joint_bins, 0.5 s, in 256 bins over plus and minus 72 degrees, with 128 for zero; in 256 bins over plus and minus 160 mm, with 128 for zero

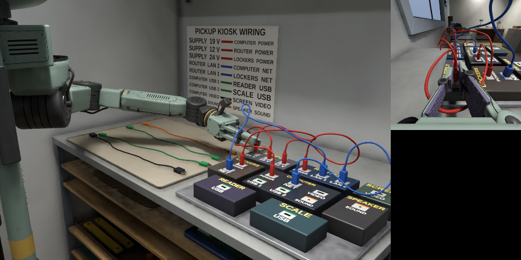R joints -55 83 98 103 20 40 85, 717 -219 885, 0 -98 -22, -100 0 0, 11. Torso joints 614. Base. Camera -58 -833 1207, 64 71 -28, 74 -67 -1

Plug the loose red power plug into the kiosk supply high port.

129 128 129 127 129 128 128 0 128 128 128 128
